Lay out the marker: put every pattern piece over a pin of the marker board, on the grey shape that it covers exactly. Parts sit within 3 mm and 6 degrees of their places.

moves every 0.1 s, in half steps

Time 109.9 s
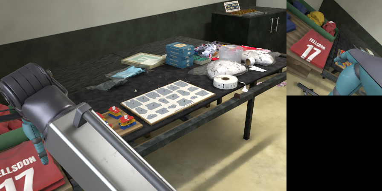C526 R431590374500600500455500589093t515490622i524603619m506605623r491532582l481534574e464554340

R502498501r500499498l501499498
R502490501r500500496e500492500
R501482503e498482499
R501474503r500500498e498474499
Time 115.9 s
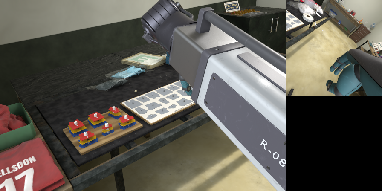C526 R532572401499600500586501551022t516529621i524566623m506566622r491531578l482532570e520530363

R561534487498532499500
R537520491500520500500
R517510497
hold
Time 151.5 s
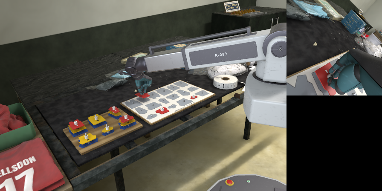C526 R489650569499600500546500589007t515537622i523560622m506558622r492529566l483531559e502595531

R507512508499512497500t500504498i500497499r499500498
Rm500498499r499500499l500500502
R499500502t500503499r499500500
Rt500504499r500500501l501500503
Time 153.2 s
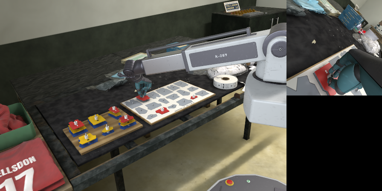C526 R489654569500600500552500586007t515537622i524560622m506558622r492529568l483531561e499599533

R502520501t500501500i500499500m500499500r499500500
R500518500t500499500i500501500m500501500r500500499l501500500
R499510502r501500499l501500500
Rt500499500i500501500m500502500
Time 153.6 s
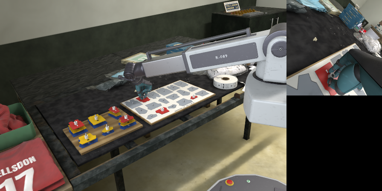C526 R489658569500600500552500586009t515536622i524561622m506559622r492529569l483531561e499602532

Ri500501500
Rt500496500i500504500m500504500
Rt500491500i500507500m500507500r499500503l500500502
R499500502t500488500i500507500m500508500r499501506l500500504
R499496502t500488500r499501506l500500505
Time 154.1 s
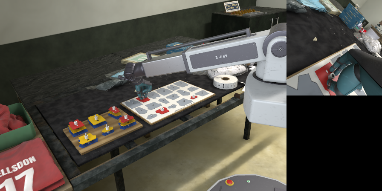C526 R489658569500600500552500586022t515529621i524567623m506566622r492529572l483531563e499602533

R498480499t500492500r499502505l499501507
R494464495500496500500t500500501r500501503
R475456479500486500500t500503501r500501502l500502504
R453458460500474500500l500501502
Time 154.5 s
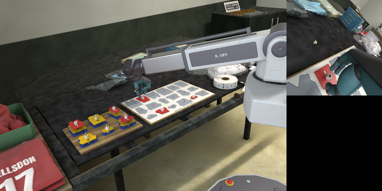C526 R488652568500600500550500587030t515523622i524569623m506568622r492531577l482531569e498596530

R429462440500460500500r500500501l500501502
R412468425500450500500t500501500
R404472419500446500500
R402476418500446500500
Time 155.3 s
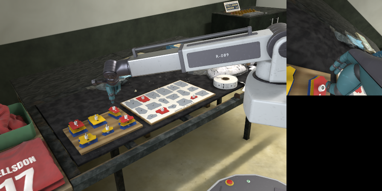C526 R447641533501600501474500597028t515526622i524569623m506568622r492531578l482532571e482588502

R401500415499442502500
R398502416498444504500
R400502417496444503500
R402500418497444501500
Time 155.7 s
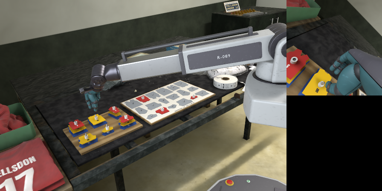C526 R426641514501600500437500577028t515526622i524569623m506568622r492531578l482532571e470588492

R411502427499450502500
R426504436499458502500
R449504458499470502500
R467504476497482501500
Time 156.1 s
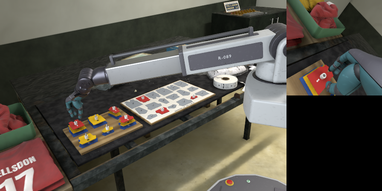C526 R410642500501600501416500554028t515526622i524569623m506568622r492531578l482532571e460588486

R485504490497492501500
hold
R501500503499500502500
hold
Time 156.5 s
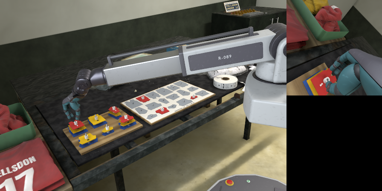C526 R408642499500600500414500551028t515526622i524569623m506568622r492531578l482532571e458589486

Rt500502500
R503506504t500506500i500497501m500496501
R505516504
R505524504500502500500t500505500i500495500m500496500
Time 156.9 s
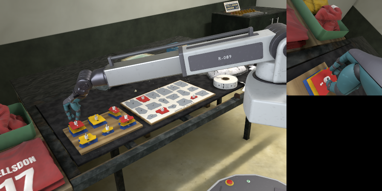C526 R408643499500600500414500551023t515529622i524568623m506567623r492531578l482532571e459590486

R505528504t500505500i500493499m500494500
R504524502t500505500i500493499m500494500
R502516501t500504500i500494499m500495500
R499510502t500504500i500495499m500494500
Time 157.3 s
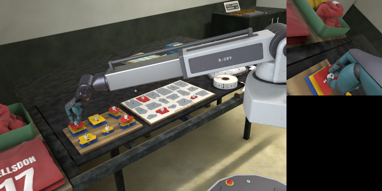C526 R409649499500600500414500552009t515535622i524560622m506559623r492531578l482532571e459595486

Rt500499500i500501500m500494500
Rt500503499i500499500m500499500
Rt501509496i499497499m500499498r500499497l501500498
Rr500499496l502499496
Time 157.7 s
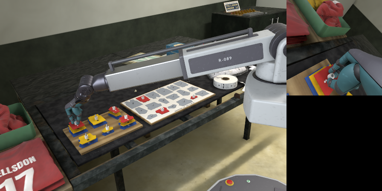C526 R409649499500600500414500552007t515536622i524559622m506557623r492531578l482532570e459595486

Rt500507497m500497498r500499496
Rt500505499r500499496l501499496
Rr500499496
Rr500499496l501500497
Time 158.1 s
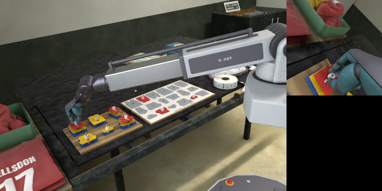C526 R409649499500600500414500552007t515536622i524559622m506557623r492530573l483531565e459595486

hold
R502494501t500506498r500500497
R502484501
R499472502
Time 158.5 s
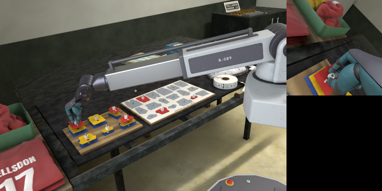C526 R409648499500600500414500552007t515536622i524559622m506557623r492529571l483531563e459594486

R499464502
R514464513
R538472531
R564484552
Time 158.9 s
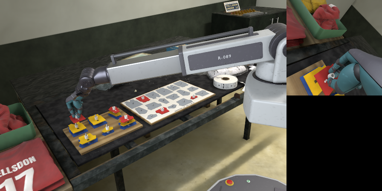C526 R413641502500600500414500552007t515536622i524559622m506557623r492529571l483531563e463588488

R584492569
R597496580
R602498584r500500497
R602500584t501507497
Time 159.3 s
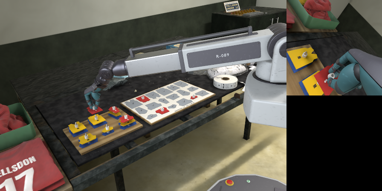C526 R430640516500600500414500552007t515536622i524559622m506557623r492529571l483531563e482587502

R604500583t501508497i499496499l500500499
R603500582t501509497r499500497l500500498
R602500584500498500500i499495499m500496499r499500496
R602500584t501508498
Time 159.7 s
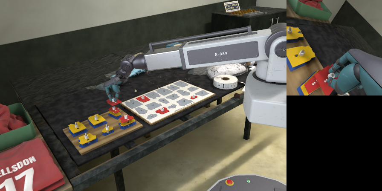C526 R455640536499600500414499551007t515537622i524559622m507558623r492529568l483531560e504586516

R602502584r500500497l501500499
R600506583
R600510583
R603512582501500498500
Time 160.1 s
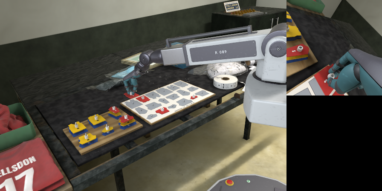C526 R477641554499600500414499551007t515536622i524558622m507557623r492529566l483531559e524587530

R603512582
R600512583
R600512583
R601512581
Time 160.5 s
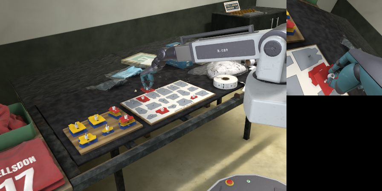C526 R499644572499600500414499551007t515536622i524558622m507557623r492529566l483531559e543589544

R601512581501498498500
R600512583
R600512583
R594514578
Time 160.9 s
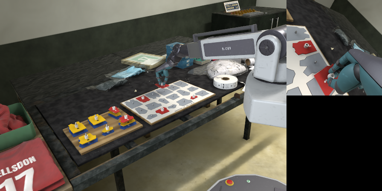C526 R522646590499600500413499550007t515536622i524558622m507557623r492529566l483531559e561591559

R582516566
R561518549
R536518531
R517514515
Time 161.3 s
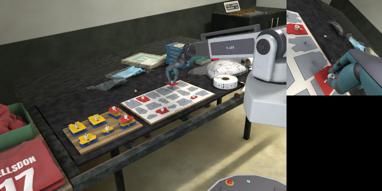C526 R535650601499600500413500550007t515536622i524558622m507557623r492529566l483531559e572594569

R505506504
R499502502
hold
hold
R500506500500506500500t501509497i500497499m499496498r500500498
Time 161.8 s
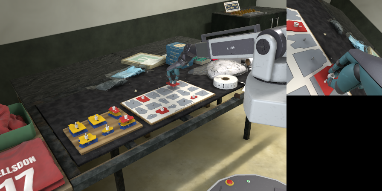C526 R536651602500600500413500550007t515536622i524558622m507557623r492529566l483531559e573595569

R501514498500510500500
R501518498500508500500
R500518500
R500518500
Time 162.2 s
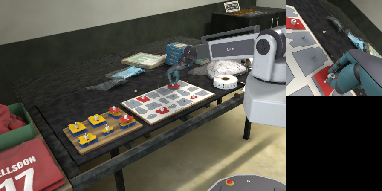C526 R537654601500600500416500554006t515536622i524558622m506557623r492529566l483531559e573598568

R497518501t501507498i499498500m500497499
R497518501t500502500i500499500m500499500r500500499
R500516500t500499500i500501500m500501500r500500501l500500501
R500510500r499500500l499500500
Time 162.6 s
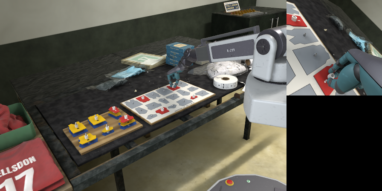C526 R537658601500600500416500554007t515536623i524559622m506558623r492529566l483531559e573600568

Rt500499500i500501500m500501500r500500499l501500500
Rt500498500i500501500m500501500r500500499l501500500
Rt500495500i500503500m500503499l501500500
Rt500491500i500507501m500507500r500500503l500500502
R497502501t500487501i499509501m500511500r500500505
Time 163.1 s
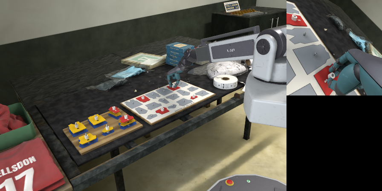C526 R537658601500600500416500554013t515534621i525563623m506561622r492529567l483531559e573601568

R498496499t500486500i499506500r499499506l500501508
R498480499t500489500m500505500r499502508
R494464495500498500500t500498500m501500500r499501504l500501505
R471460477500492500500t500504500m500499500r500501503l500501502
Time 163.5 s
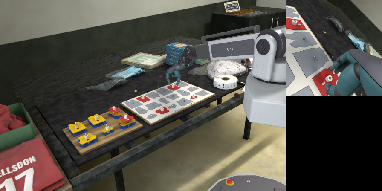C526 R536654601500600500416500554033t515521622i524568623m506570623r492530575l482532566e572597568

R445464458500486500500m500499500r500501502l500501502
R419474437500480500500r500501502l500501502
R402482422500474500500r500501502l500500504
R396486415498470499500l500500503
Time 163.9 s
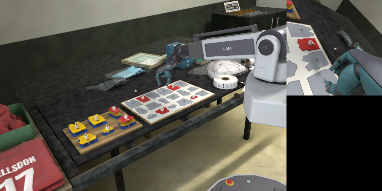C526 R518647585500600501408500538028t515526622i524569623m506569623r492531578l482532569e560592560

R394488412498470499500
R393488413499472502500
R393488413499470502500
R393490413499470502500
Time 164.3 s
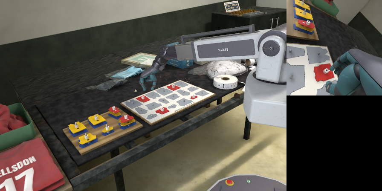C526 R498645569501600501402501520028t515526622i524569623m506569623r492531578l482532570e542589549

R395490414499472502500
R393488413497472501500
R393488413497470501500
R393490413499470502500
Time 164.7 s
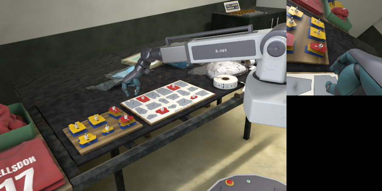C526 R472642547501600501400501496028t515526622i524569623m506569623r492531578l482532570e522587540

R394494416499472502500
R404498423497474501500
R418500434497476501500
R442504455499484502500
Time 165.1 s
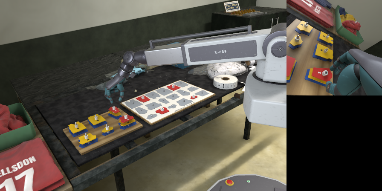C526 R453641531501600501403501477028t515526622i524569623m506569623r492531578l482532570e502587531

R464504474499490502500
R483502490
hold
hold
hold
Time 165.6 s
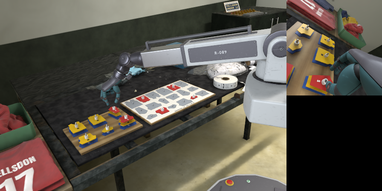C526 R450642529501600500403501475028t515526622i524569623m506569623r492531578l482532570e498588529

R505508503t500503500i500499500m500497500
R509518504500502500500t500504500i500497500m500495500
R506528505
R505532504500502500500t500504500i500497500m500495500
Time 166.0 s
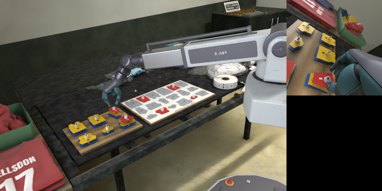C526 R451645529500600500403500476021t516529622i524566623m506565623r492531578l482532570e499591529

R504528502i500497500m500495500
R502518501t499503500i500497500m500495500
R501510503t499503500i500497500m500495500
Rt500504500i500496500m500495500
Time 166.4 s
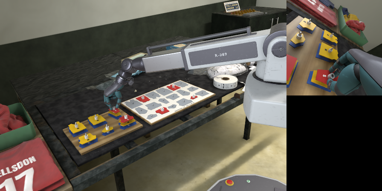C526 R452650530500600500403500476013t515533622i524563623m506559623r492531578l482532570e499594529

R499502502t500504500m500495500
R500502500t500504500i500496499m500495500
Rt500499500i500496499m500500499
hold
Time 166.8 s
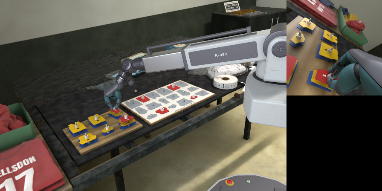C526 R452650530500600500403500476008t515534622i524559622m506555623r492531578l482532570e499594529

Rt500504499i500502501m500497499r500500499
Rt501509497i499500500m500494498r500499496l501500497
R499500502m500494499l501499496
R499490502r500499496
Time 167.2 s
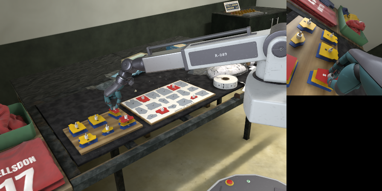C526 R452650530500600500403500476007t516535622i523560622m507555623r492531576l482532567e499595529

R500478500t500507498i500498499r500499496l501499496
R500468500r500499496l501499496
R505462504
R526468515m499495497r500499496l501500497
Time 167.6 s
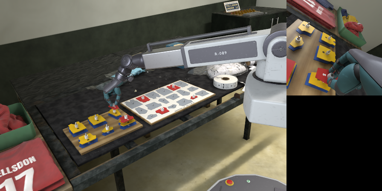C526 R452643530500600500403500476007t516536622i524560622m507555624r492529572l483530563e500589529

R556480527
R583490540r500499496l501500498
R602498546500498500500
R611506551
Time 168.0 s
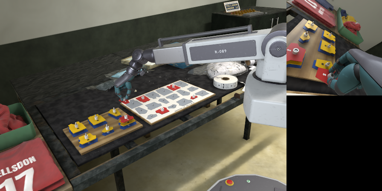C526 R468641537500600500403500476007t516536622i524560622m506555623r492528569l484530560e515587535

R614514554t499506498r500500497l500501499
R615518552498498499500
R615520552
R612522553
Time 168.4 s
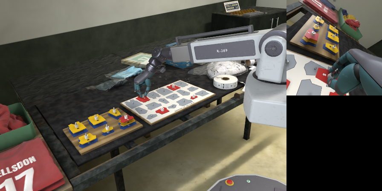C526 R493644548499600500403499475007t516536622i524560622m506555623r492528567l483531558e538589543

R608522552501498498500
R596524546r500501498
R579524538
R554524526
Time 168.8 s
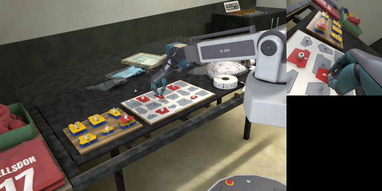C526 R514649558499600500404499474007t516536622i524560622m506555623r492529566l483531558e555593550

R529520514
R510512507
hold
hold
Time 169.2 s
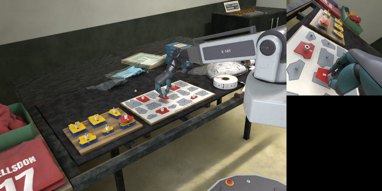C526 R518651560500600500404500474007t516536622i524560622m506555623r492529566l483531558e558595552

hold
R499506502501492498500t498506498
R498514504500486500500
R498516504500490500500
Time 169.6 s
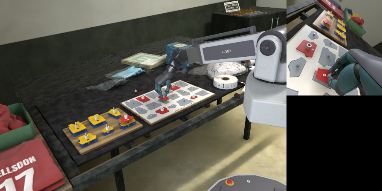C526 R518653560500600500405500468007t515536622i524560622m506555623r492529566l483531558e557596553

R499516502
R500518500
R499518502t499505498i500499500m500496498
R499518502t500502499m500499499r500500499
